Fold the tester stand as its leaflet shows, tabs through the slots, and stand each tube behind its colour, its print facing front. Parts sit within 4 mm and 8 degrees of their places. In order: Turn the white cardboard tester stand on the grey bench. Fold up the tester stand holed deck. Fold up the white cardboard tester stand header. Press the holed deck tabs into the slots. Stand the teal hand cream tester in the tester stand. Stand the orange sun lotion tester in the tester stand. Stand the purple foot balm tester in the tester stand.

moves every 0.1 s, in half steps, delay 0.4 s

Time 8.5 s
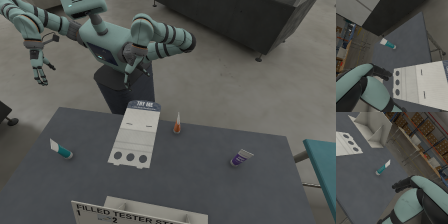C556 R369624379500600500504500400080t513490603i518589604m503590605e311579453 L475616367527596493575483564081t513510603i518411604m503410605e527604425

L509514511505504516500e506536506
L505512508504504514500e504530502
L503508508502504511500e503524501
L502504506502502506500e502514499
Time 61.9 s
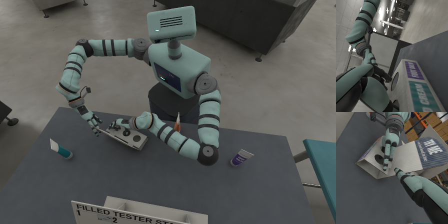C556 R409669344489599490568501427024t547587563i522620582m504629585e392623436 L441676337447581473583543464050t517505603i512421606m505464562e545645300

R504496502i503501497 L497512499497500495500
Ri502501498 L496512500497498495500t503501500i501500500
Ri502501498 L496512500498498494500t503502500
R504496502i502500499 L496512500498500494500t501502500
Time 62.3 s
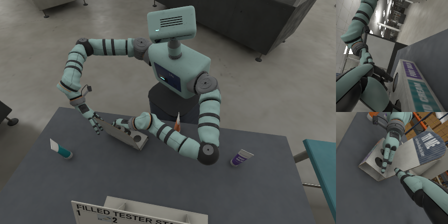C556 R410669345489599490569500427026t547587563i525624577m504629585e392623437 L441677337450582473584539461049t515505603i514424606m505464562e544642300

R506496506 L497512499501500497500t502502500i503502501
R506496510i503500500 L499510498501498502500t501502500
R507494512i504501499 L499510498501498502500i504503501
R507494512
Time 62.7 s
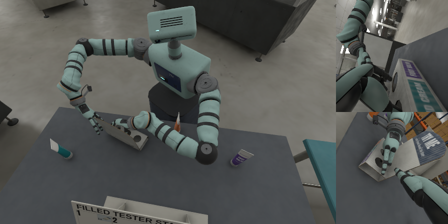C556 R411669345489599490569500427026t547587563i524623578m504629585e392623437 L441677337452583471585535461050t516505603i513421606m505464562e542641300

R507496512i506502498 L499510498501500502500
R507496512i507502498
hold
Ri508502498 Li500503501
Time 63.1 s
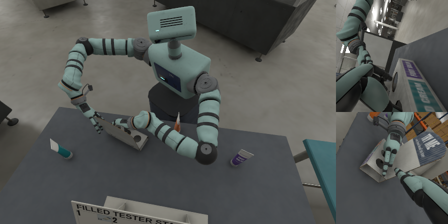C556 R411668347489599490568500427025t547587563i520621580m504629585e391623439 L441677337452583471585536462050t516504603i514420606m505464562e542641300

R501500494
R497502483i509502498 Li499503500
R493504478i509500499
R492504479
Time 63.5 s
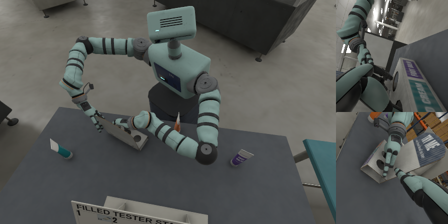C556 R412668348489599490568500426025t547587563i518621580m504629585e391622440 L441677338452583472585536462050t516505603i515420606m505464562e542641300

R493502485i499499500 L497510495500498500500
Ri495499502 Li500503501
R500500500 Li500504501
Ri496499502 Lt505502500
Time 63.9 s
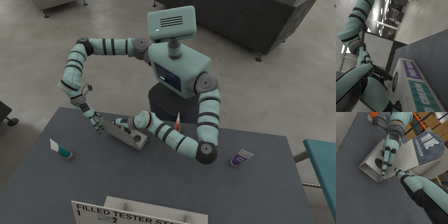C556 R411668346490599490569500427026t547587563i525622579m504629585e392623437 L441677338452583471585536462050t515505603i514420606m505464562e542642300

Ri498499501 Lt503502500
Lt505502500
R499498498
Lt504502499
